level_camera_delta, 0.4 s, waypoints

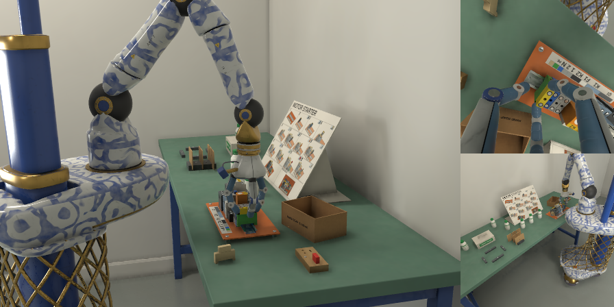R 35 445 1210, -3 100 -2, -23 1 97, 38, tips 0 -23 147, 25 14 147, -26 13 146. Base. Camera 516, -1 24 97, 100 2 0

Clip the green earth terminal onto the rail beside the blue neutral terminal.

R500508500500500499485t500500500i489499497m511499497 B500500500
